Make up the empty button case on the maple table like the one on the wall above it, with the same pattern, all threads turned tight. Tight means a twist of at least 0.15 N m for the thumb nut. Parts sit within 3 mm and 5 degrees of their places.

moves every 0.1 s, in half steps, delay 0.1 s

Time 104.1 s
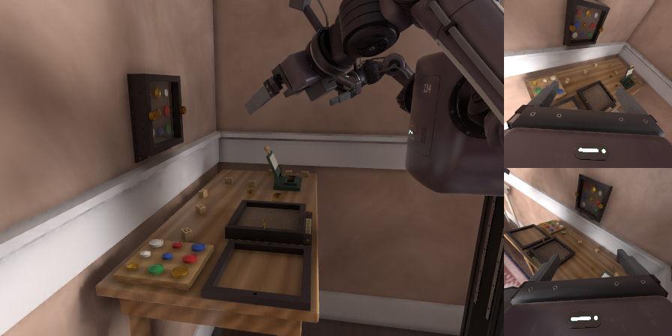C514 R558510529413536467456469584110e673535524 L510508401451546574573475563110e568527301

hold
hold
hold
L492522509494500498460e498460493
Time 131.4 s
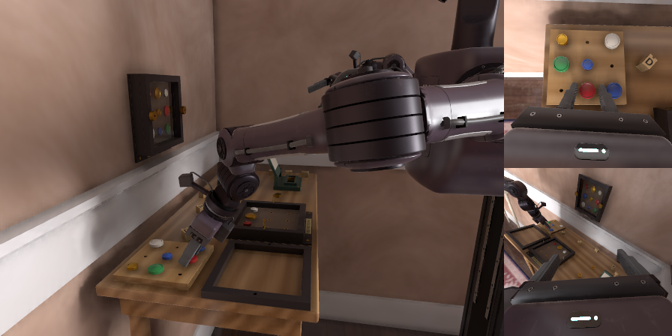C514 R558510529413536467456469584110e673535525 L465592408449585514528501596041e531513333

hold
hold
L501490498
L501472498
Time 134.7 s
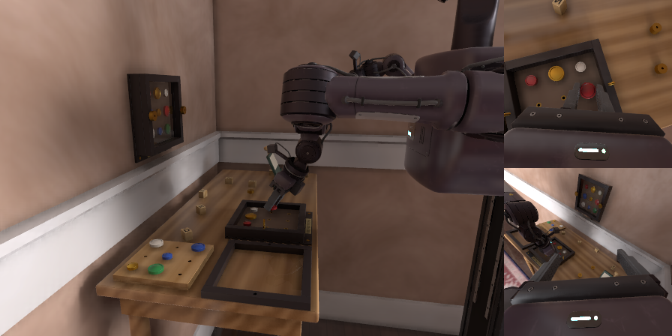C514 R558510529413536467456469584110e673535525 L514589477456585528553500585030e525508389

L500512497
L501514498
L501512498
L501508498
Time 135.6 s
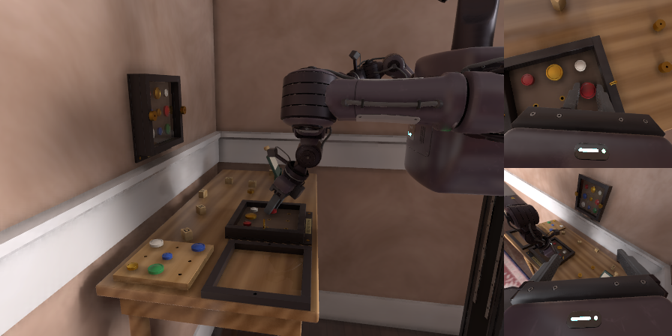C514 R558510529413536467456469584110e673535525 L514591477456585528553500585030e525509390

hold
L501502498
hold
L501490498
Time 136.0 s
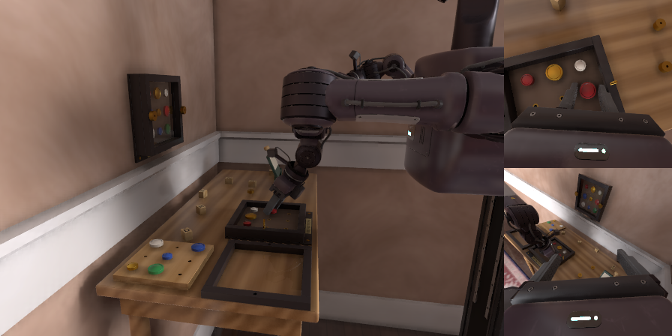C514 R558511529413536467456469584110e673535525 L514592477456585528553500585039e525509390

L501470498
L494450492
L483434480500498500500
L461442459500494500500
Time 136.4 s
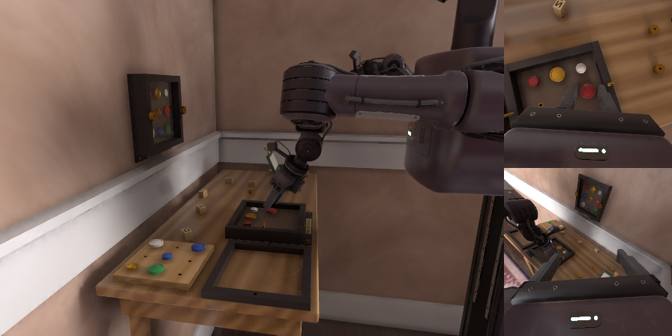C514 R558511529413536467456469584110e673535525 L514585476456585528553500585039e525506388

L441470439500490500500
L426492426502490501500
L422500422502490501500
L422502422500488500500e499488431
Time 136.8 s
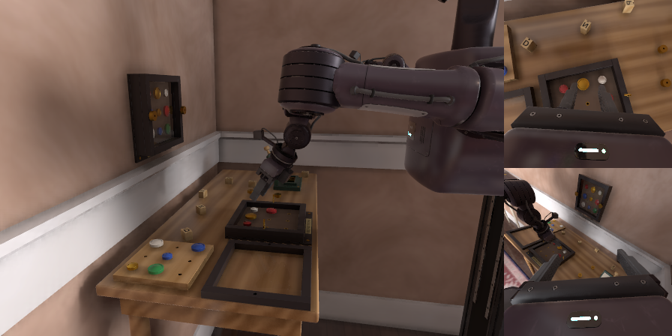C514 R558510529413536467456469584110e673535525 L502577464454585526548500588039e523502375

L423502424499488502500
L423500424500490503500
L424502422502490501500
L424502422500490500500
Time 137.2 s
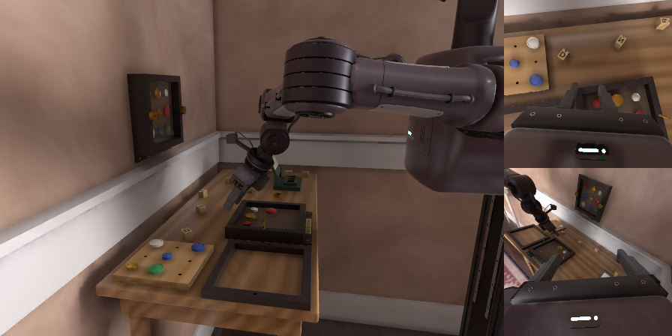C514 R558511529413536467456469584110e673535524 L484577448451584522541500591039e523502360

L424502422500490500500
L422500422500488500500
L422502422502488501500
L423500424500490503500e509492471
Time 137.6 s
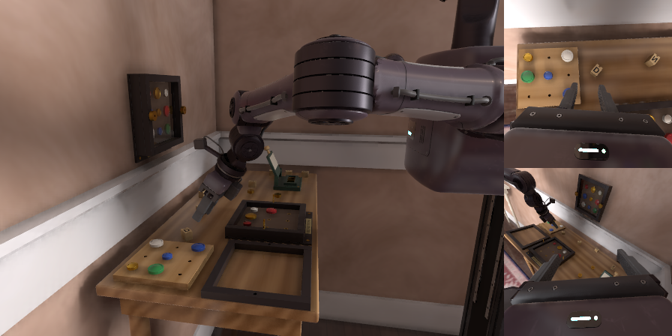C514 R558510529413536467456469584110e673535524 L467577431450585518533500594039e525503349

L424500422499490502500
L424500422502488501500
L424504422502488501500
L431516430500490500500
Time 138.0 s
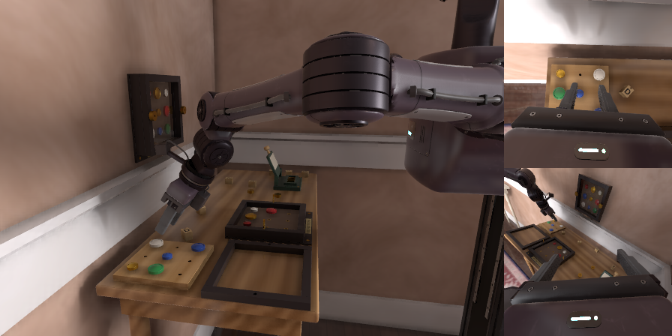C514 R558510529413536467456469584110e673535524 L450577414448584514525500597039e527503343

L445536445500492500500
L464548462
L484544481500498503500
L497530495
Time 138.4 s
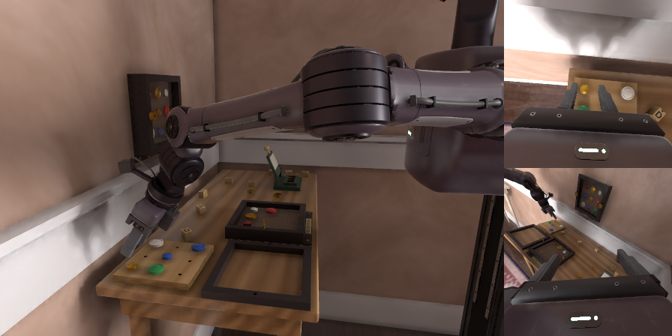C514 R558511529413536467456469584110e673535524 L438584401447584511520500598039e526507343

hold
hold
hold
hold
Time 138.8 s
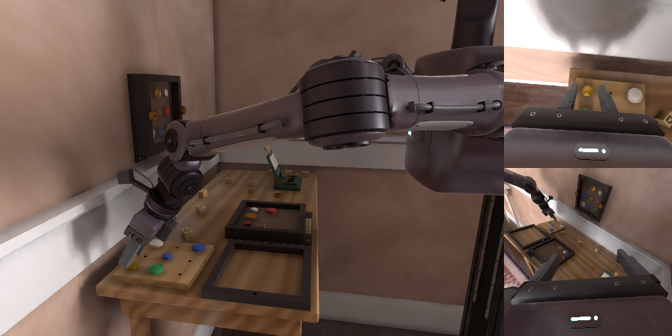C514 R558510529412536467456469584110e673535524 L437588401446584510519500598039e526509344

L503512497
L503522497
L503522497
L501514498
hold
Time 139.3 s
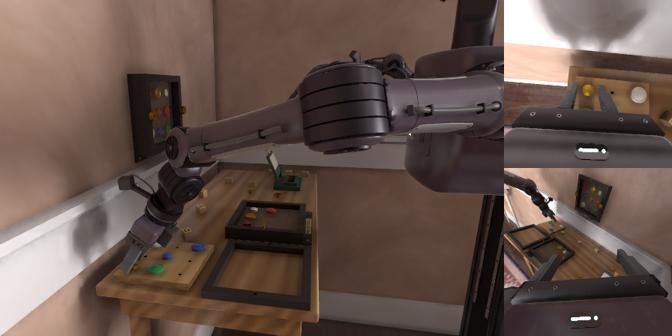C514 R558510529413536467456469584110e673535524 L437591401446584511519500598039e526510344

L501504498
hold
hold
L500500497500500500461
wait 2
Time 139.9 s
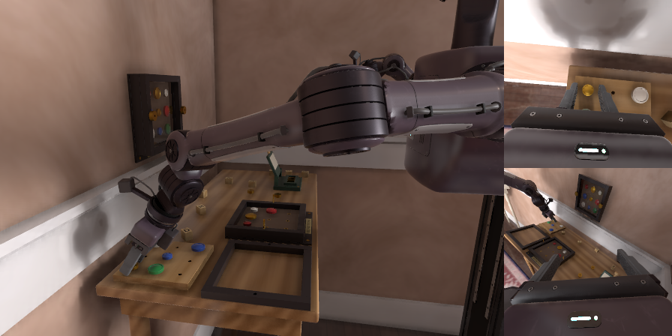C514 R558510529413536467456469584110e673535524 L437592401446584510519500598039e526511344

hold
hold
hold
hold
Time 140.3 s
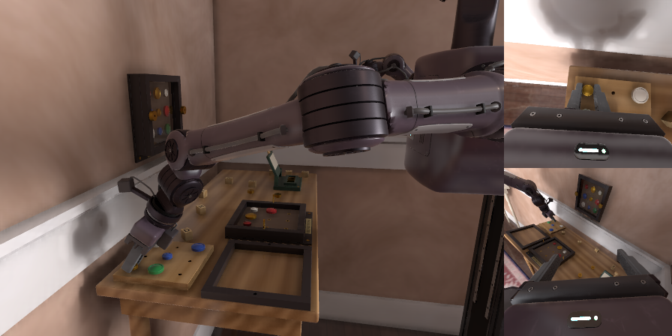C514 R558510529413536467456469584110e673535524 L437592401446584510519500598021e526511344

hold
L501498498
L503482500
L506464502
L524452515500502500500
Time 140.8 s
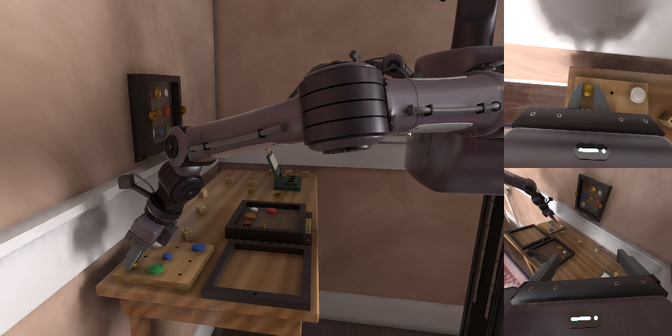C514 R558510529413536467456469584110e673535524 L437589401446584511519500598021e526510344

L544452535500506500500e502466494
L562470551500508500500e501472498
L577492561500508500500e499482504
L582502565500508500500
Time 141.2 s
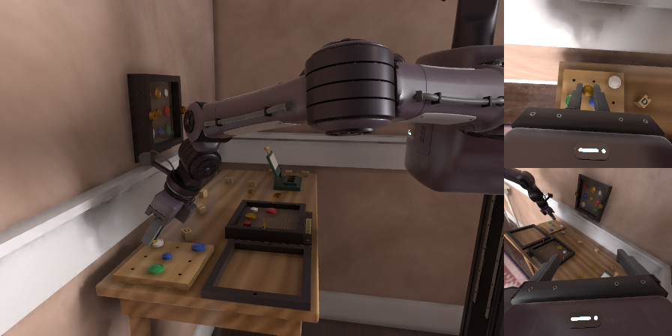C514 R558510529412536467456469584110e673535524 L448581410447584513523500597021e527505342

L582502565500510500500
L582502567501510498500
L582502567500510497500
L582502565498510499500
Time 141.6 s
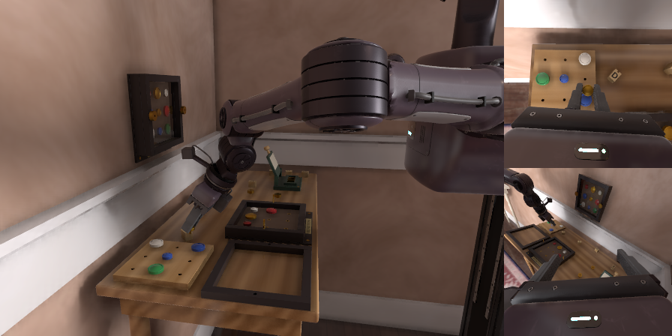C514 R558510529413536467456469584110e673535524 L466581425448584517530500595021e526504344

L582502565500510500500
L583502566500508500500
L583502566500508500500e491486553
L580502566500510500500
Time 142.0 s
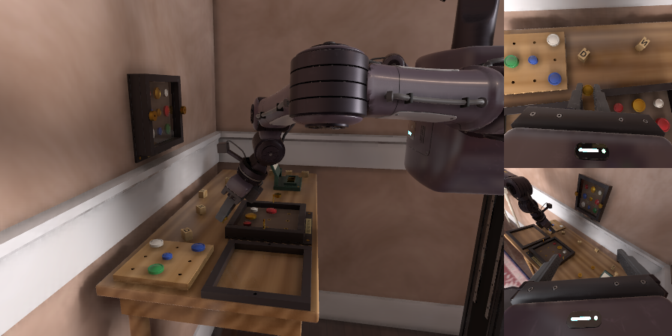C514 R558510529413536467456469584110e673535524 L484581440449584520537500593021e524504353

L582502565500510500500
L582502565501510498500
L580504563501510498500
L572516557500508500500
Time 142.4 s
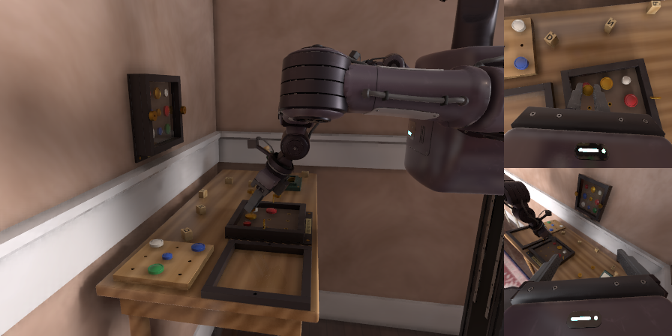C514 R558510529413536467456469584110e673535524 L501581455451584524544500590021e522504366

L559528545500506500500
L533536526
L513534509502502501500
L504522501
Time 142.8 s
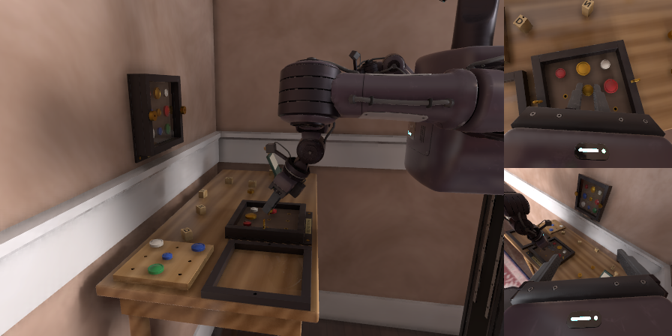C514 R558511529413536467456469584110e673535524 L512587463452584525547500588021e522507378

hold
hold
hold
L501504498
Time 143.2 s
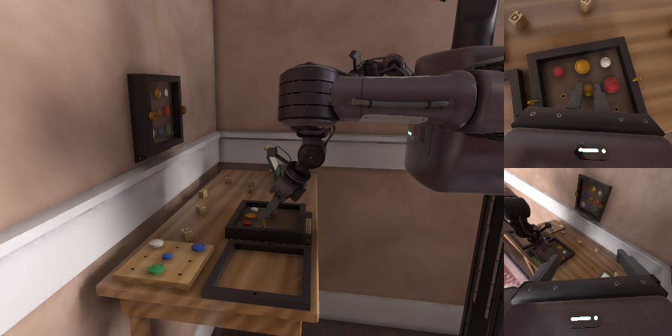C514 R558510529412536467456469584110e673535524 L512588464452584526547500588021e523508379

L500506497
L500510497
L501512498
L501514498
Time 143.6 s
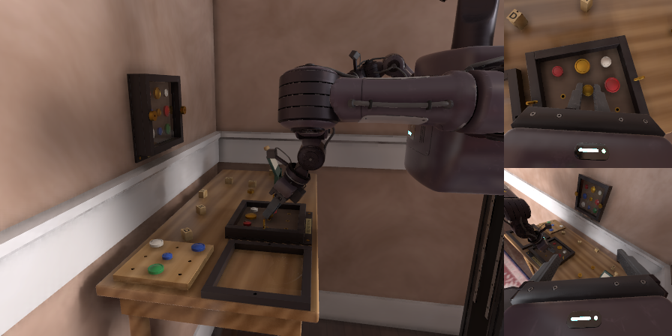C514 R558510529413536467456469584110e673535524 L512590464452584526547500588021e523509379

L500512497
L500508497
hold
hold
L501504498498500499521
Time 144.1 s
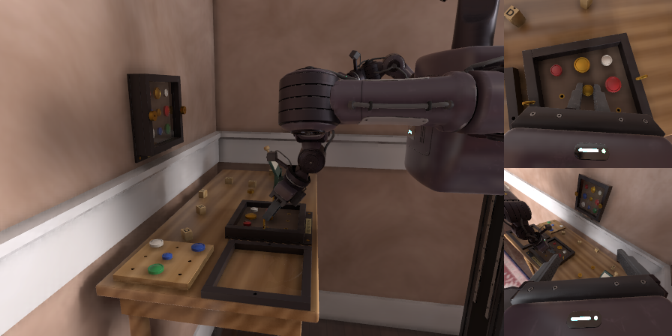C514 R558510529412536467456469584110e673535524 L512591464452584526547500588021e523510379

hold
L501504498500500500500
hold
hold
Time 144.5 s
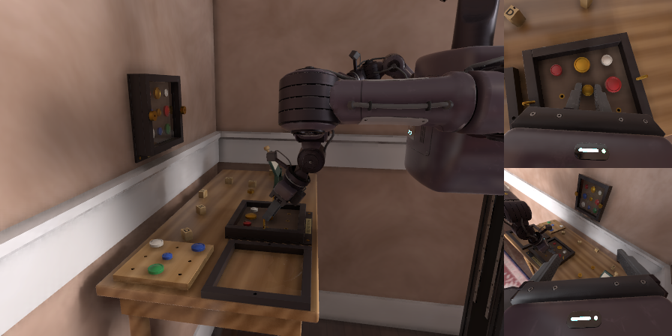C514 R558511529413536467456469584110e673535524 L512592464452584526547500588031e523510379

hold
L500498497
L500480497
L498460496
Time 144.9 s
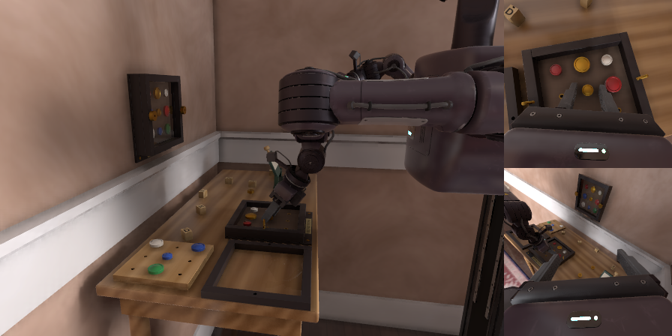C514 R558510529413536467456469584110e673535524 L512591464452584526547500588042e523510379

L489440485
L474432472500498500500e502436470
L451454450500496500500e503436450
L432484431500494500500e503464429
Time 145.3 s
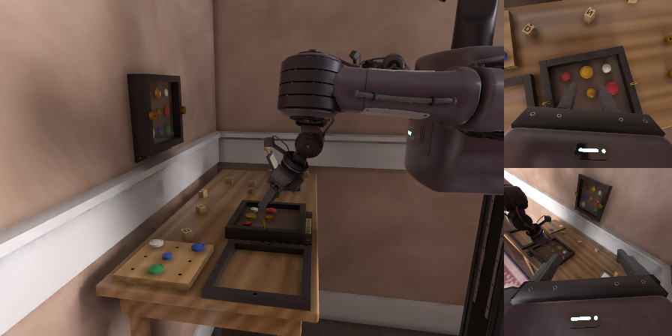C514 R558511529412536467456469584110e673535524 L509579461452584525547500588042e522502375

L422500422500494497500e504490419
L420502421500494497500e506506419
L422502422500494500500e510510424
L423502424500494500500e513504432
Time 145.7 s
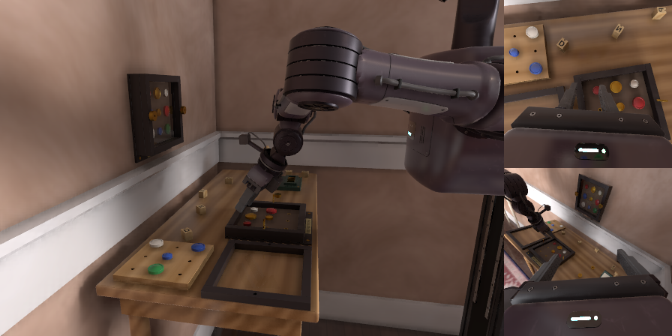C514 R557510529413536467456469584110e673535525 L492577445452585523543500590042e524499358

L423502421500494500500e515500439
L425506425500494500500e516500448
L435526434500496500500e511510462
L451544450500496500500e505518478
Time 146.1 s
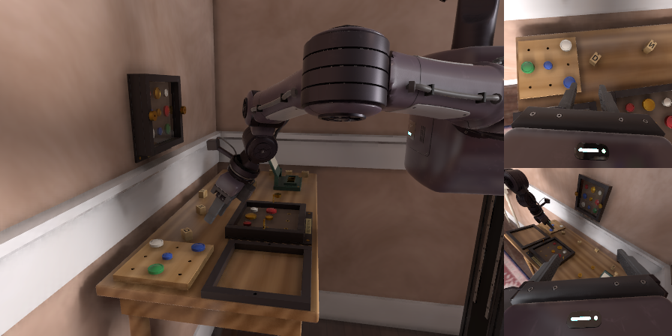C514 R558510529413536467456469584110e673535524 L475578428451585521539500592042e527501344

L472548471e502514491
L491540489
L500522497
hold
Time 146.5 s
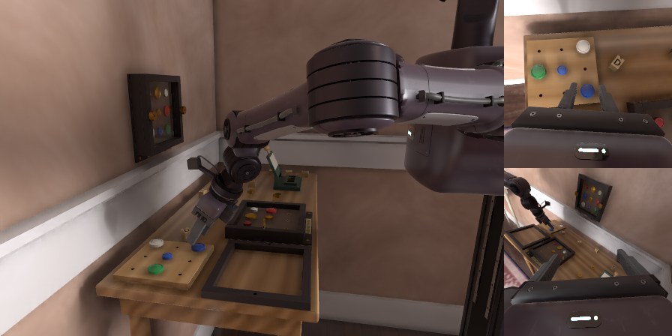C514 R558510529413536467456469584110e673535524 L468587421451585520537500593042e527505341

hold
L501512498
L501522498
L501522498
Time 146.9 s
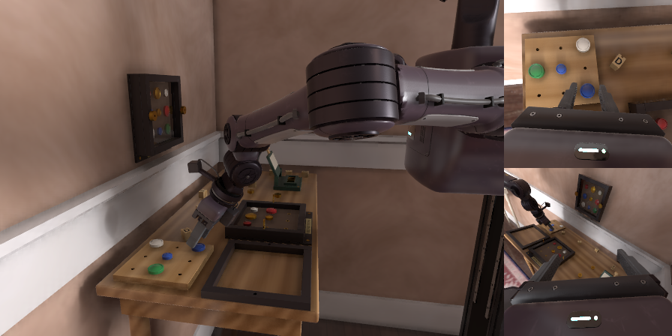C514 R558510529412536467456469584110e673535524 L468588421451585520537500593042e527506341

L501514498
L503508497
hold
hold
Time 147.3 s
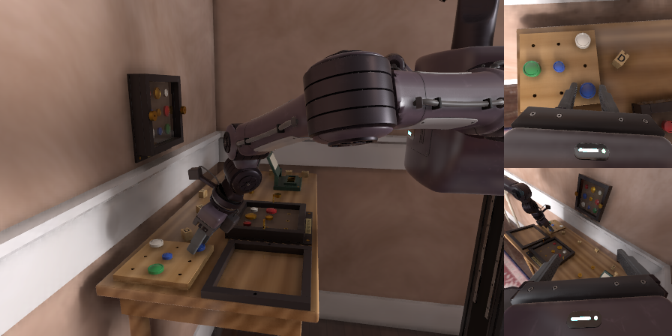C514 R558510529413536467456469584110e673535524 L468592421451585520537500593042e527508341

hold
L500502497500500500460
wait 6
L501500498
hold
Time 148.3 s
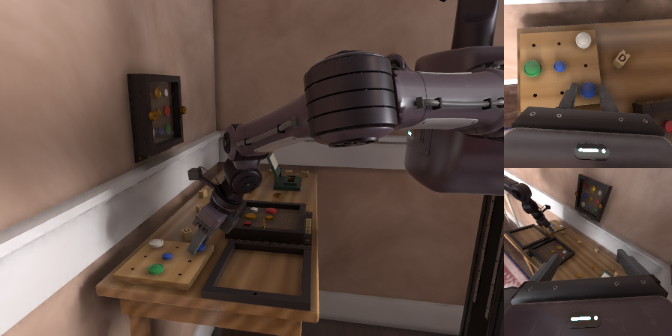C514 R558510529413536467456469584110e673535524 L468592421451585519537500593033e527508341

hold
L501490498
L501472498
L504450501
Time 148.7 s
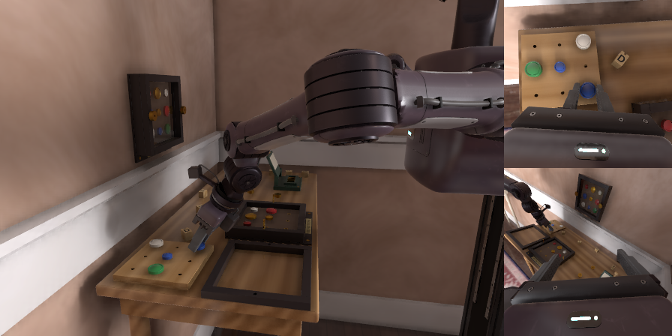C514 R558510529413536467456469584110e673535524 L468590421451585519537500593030e527507341

L510430506
L530432518
L558456539500498500500
L578482554
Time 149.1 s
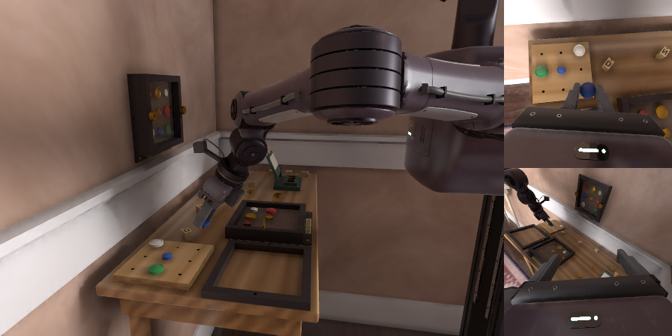C514 R558510529413536467456469584110e673535524 L473576424451585520537500593030e528502341

L584496559500498500500e486480554
L584502559500496500500
L585502557
L587504559500498500500e492474580
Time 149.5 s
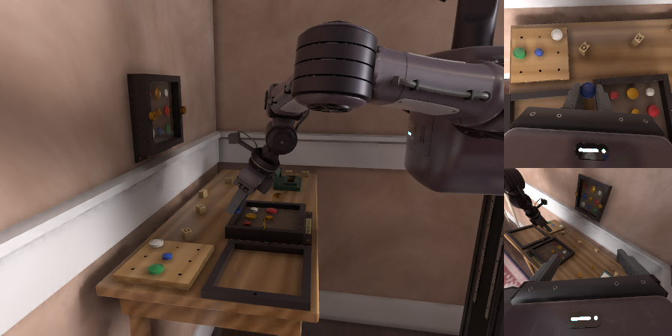C514 R558511529412536467456469584110e673535524 L491575438450585518535500594030e525499351

L585510557500498500500e502448593
L570528547500498500500e505458586
L548554530e500500561
L524564515501498498500e497522537
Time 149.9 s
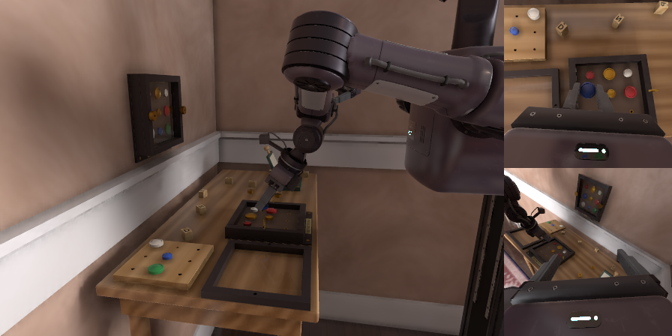C514 R558511529412536467456469584110e673535525 L507579449450585517534501594030e524492370

L507552504
L503532497
hold
hold
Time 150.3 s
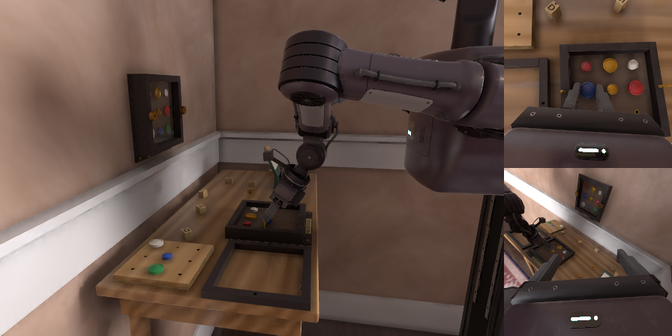C514 R557510529413536467456469584110e673535525 L509589450450585517533500595030e523498376

hold
hold
L498504499
L498506499
L500510500
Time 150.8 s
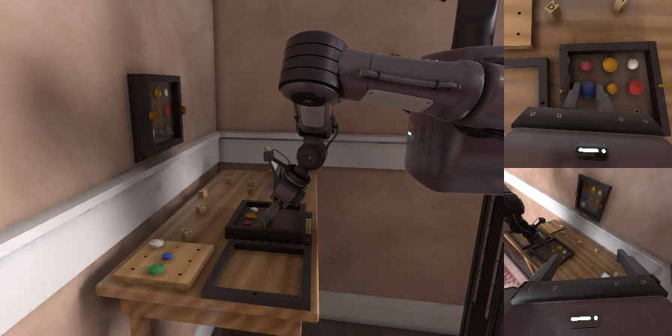C514 R558510529412536467456469584110e673535524 L509589451450585517533500594030e523498376

L500512500
L501514498
L501516498
hold
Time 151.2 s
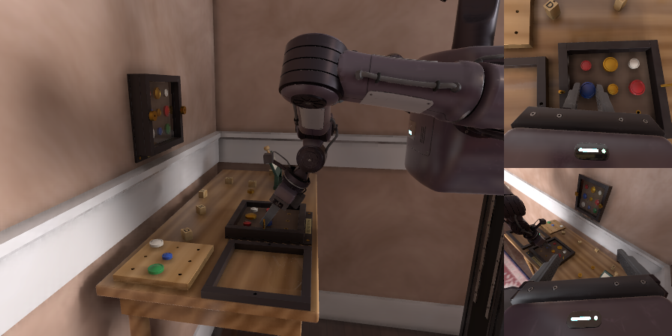C514 R558510529412536467456469584110e673535524 L509590451450585518533500594030e523499376

L498504499
hold
hold
L501502498500500500511
hold
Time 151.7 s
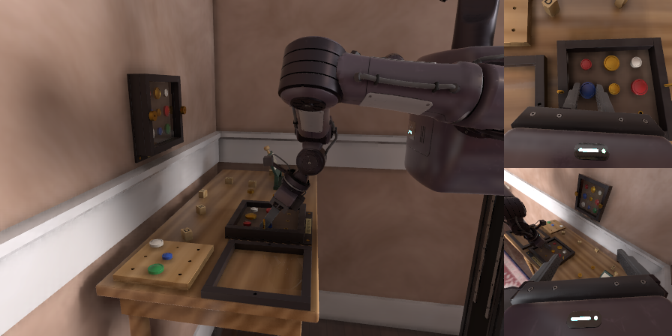C514 R558510529413536467456469584110e673535525 L509592451450585517533500594030e523500376

hold
hold
hold
hold
L500492497
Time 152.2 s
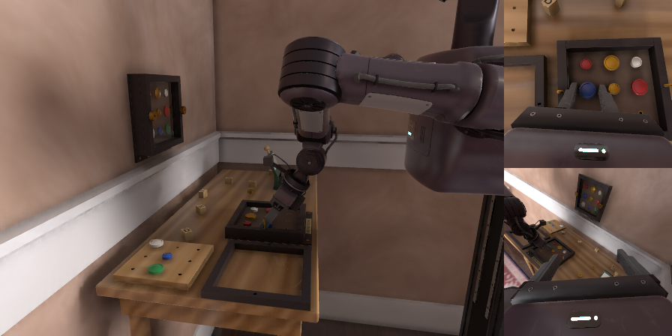C514 R558510529413536467456469584110e673535525 L509592451450585517533500594041e523500376

L500472497
L495450493
L486434485
L466442469500498500500
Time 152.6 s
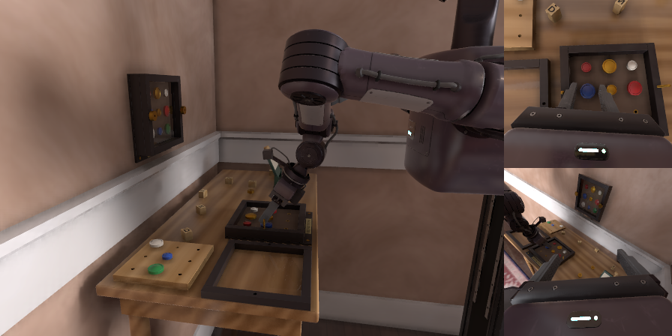C514 R558510529413536467456469584110e673535524 L508586450450585517533500594041e523496374

L443470446500496500500
L427492432502494501500
L422500428502494501500e510492427
L421500430499494502500
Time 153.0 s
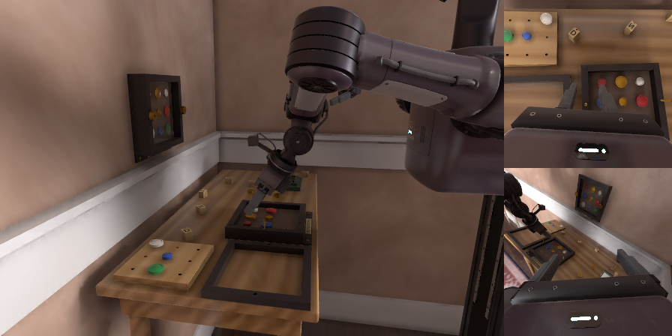C514 R558510529412536467456469584110e673535525 L497577440449585516530500595041e524493361

L422500431499494502500
L424502429502494501500
L424502429502496501500
L424502429500496500500
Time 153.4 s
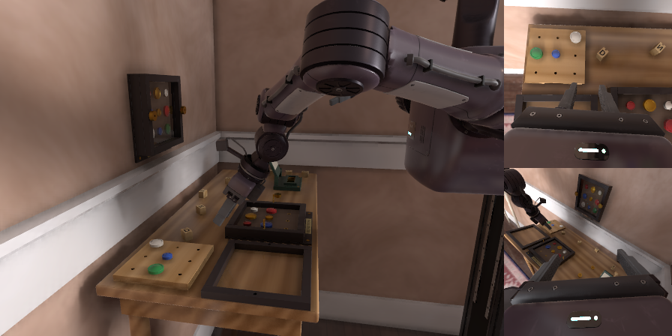C514 R558511529412536467456469584110e673535524 L480577425448584514526500597041e527493347

L424500429500494500500
L424502429502494501500e512496474
L424504429500494503500
L433516437
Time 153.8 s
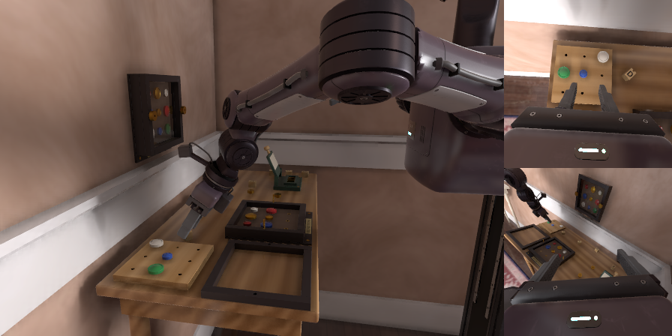C514 R558511529412536467456469584110e673535524 L463578409448584512522500598041e530495338

L446538449500496500500
L465546467
L486544485
L498530496
